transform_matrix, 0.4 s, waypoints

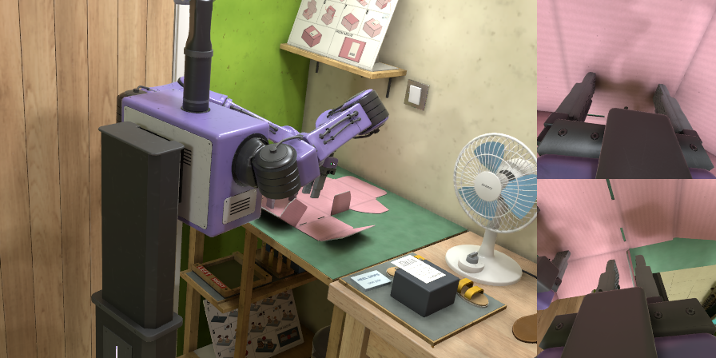R 501 -39 110, -22 4 -97, -16 -99 -1, 26. L 543 100 15, 0 0 -100, -99 16 0, 84. Base. Camera -942 -1040 864, 72 58 -38, 66 -75 10
right matrix: 0.962 -0.162 -0.220 0.501 -0.156 -0.987 0.044 -0.039 -0.224 -0.008 -0.975 0.110; gripper: 0.026
left matrix: -0.161 -0.987 0.004 0.543 -0.987 0.161 -0.001 0.100 0.000 -0.004 -1.000 0.015; gripper: 0.084
base: 0.000 0.000 0.000

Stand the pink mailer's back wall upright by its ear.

right matrix: 0.991 -0.129 0.018 0.625 -0.129 -0.992 -0.002 -0.054 0.018 -0.001 -1.000 0.122; gripper: 0.034
left matrix: -0.161 -0.987 0.000 0.542 -0.987 0.161 -0.002 0.099 0.002 -0.001 -1.000 0.005; gripper: 0.085
